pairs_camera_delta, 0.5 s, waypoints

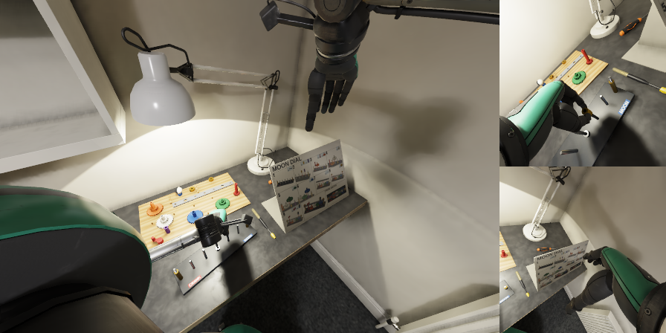R 149 -116 379, 2 78 62, 47 -55 69, 96, tips 15 -12 123, 21 106 124, 4 106 125, -13 107 122, -28 104 102. L -89 237 624, 12 75 65, 21 62 -75, 3, tips 17 -34 124, 16 -59 125, 6 -45 62, -10 -43 56, -22 -41 51. Base. Camera 672, -2 -78 -62

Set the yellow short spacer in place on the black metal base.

R: position x=+0 y=+0 z=+0 | L: position x=+0 y=+11 z=+8 grip=-3 thumb thumb_x=+1 thumb_y=-12 thumb_z=-4 index index_x=+2 index_y=+12 index_z=-4 middle middle_x=+0 middle_y=+0 middle_z=+0 ring ring_x=+0 ring_y=+0 ring_z=+0 little little_x=+1 little_y=+0 little_z=+1 | base forward=+0 left=+0 turn_left=+0.0
